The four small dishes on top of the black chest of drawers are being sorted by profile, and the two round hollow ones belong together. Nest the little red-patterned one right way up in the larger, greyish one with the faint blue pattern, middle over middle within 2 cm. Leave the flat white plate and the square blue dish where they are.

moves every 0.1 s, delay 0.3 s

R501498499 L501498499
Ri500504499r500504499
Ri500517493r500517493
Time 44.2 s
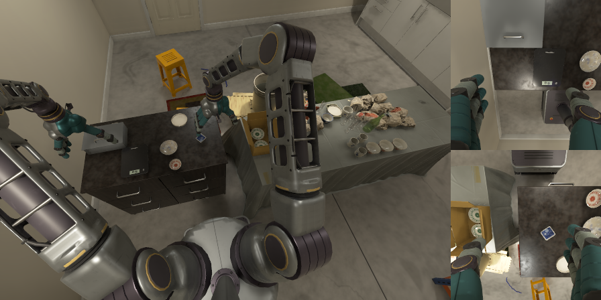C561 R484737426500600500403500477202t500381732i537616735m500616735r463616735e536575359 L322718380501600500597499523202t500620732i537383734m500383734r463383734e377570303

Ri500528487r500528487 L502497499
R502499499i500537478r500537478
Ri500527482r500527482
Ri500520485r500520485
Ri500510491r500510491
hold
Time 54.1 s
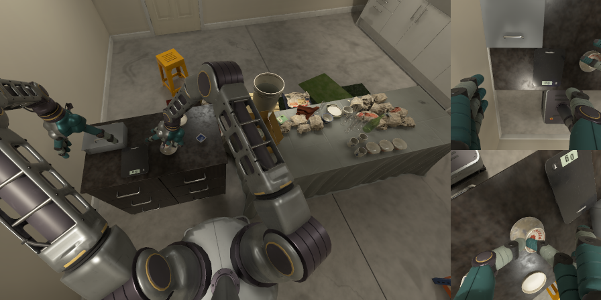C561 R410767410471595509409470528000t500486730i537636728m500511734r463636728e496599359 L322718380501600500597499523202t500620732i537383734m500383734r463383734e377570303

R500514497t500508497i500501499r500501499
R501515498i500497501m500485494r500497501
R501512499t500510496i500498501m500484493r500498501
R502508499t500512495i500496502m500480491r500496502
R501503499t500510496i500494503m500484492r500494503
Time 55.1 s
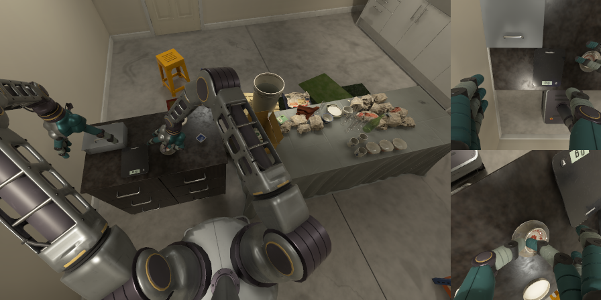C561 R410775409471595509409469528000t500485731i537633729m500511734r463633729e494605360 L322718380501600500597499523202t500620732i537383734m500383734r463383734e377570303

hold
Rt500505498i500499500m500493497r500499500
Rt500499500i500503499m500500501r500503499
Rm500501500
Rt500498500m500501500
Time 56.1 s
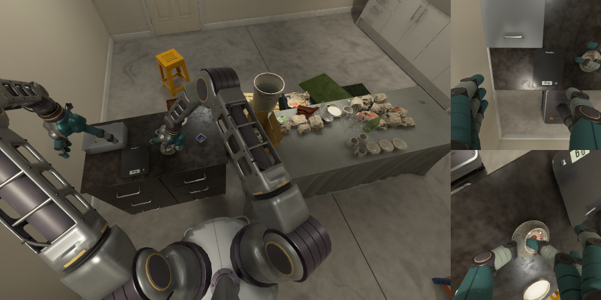C561 R410775409471595509409469528003t500482732i537630730m500513734r463630730e494605360 L322718380501600500597499523202t500620732i537383734m500383734r463383734e377570303

Ri500520485r500520485
R501495499t500498501i500514489r500514489
R501490499i500510492r500510492
R501481499t500492501m500506500
R503472499t500488500i500501499m500512500r500501499
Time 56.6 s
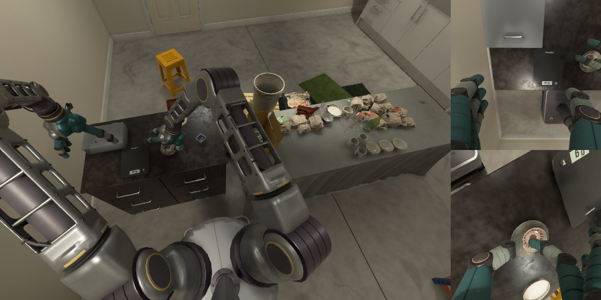C561 R410775409471595509409469528012t500479731i537656713m500519735r463656713e494605360 L322718380501600500597499523202t500620732i537383734m500383734r463383734e377570303

R508464497t500484500m500516500
R514459495t500482500m500518500
R521459493t500481500i500502498m500518500r500502498
R525462492t500481500i500503497m500519500r500503497
R526470492t500487500m500513500
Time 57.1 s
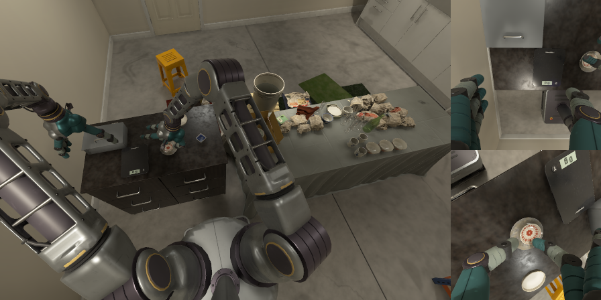C561 R412763409470595510409469527038t500465732i537662709m500531735r463662709e496596358 L323718380501600500597499523202t500620732i537383734m500383734r463383734e377570303

R522478494i500504496r500504496
R516487496
R508493498
hold
hold
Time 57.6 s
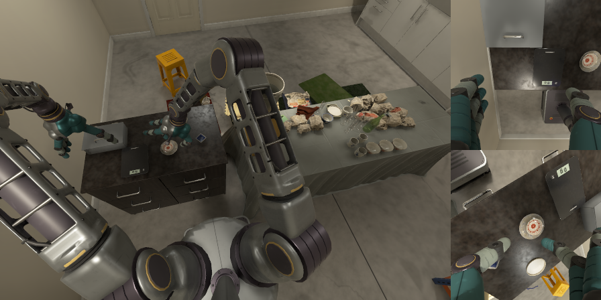C561 R422748406470595510409468527079t500445732i537661709m500552735r463661710e506580355 L322718380501600500597499523202t500620732i537383734m500383734r463383734e377570303

hold
hold
hold
hold
hold
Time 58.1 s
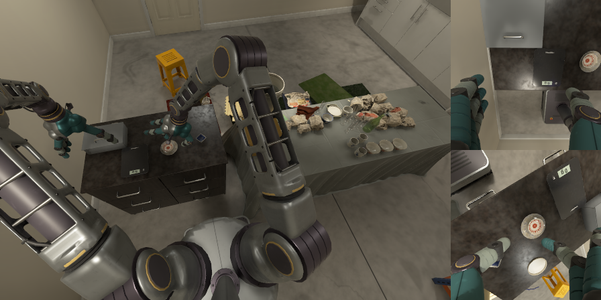C561 R423748405471595509409469528080t500445732i537661709m500553735r463661709e508579355 L322718380501600500597499523202t500620732i537383734m500383734r463383734e377570303

hold
hold
hold
hold
hold
